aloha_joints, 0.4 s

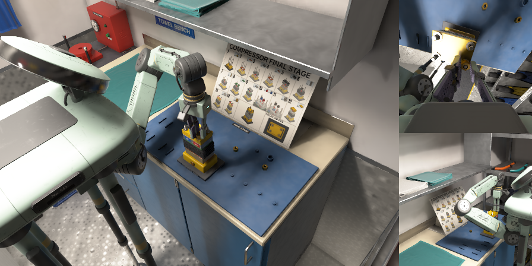R joints -33 115 43 122 -139 -110 -124, 421 -164 213, 1 0 -100, 26 -97 0, 18. Torso joints 618. Base. Camera -50 -705 912, 47 54 -70, 69 -72 -9
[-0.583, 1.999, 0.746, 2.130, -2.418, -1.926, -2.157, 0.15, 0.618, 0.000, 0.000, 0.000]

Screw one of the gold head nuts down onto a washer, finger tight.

[-0.474, 1.914, 0.715, 2.124, -2.390, -2.018, -1.396, 0.07, 0.617, 0.000, 0.000, 0.000]
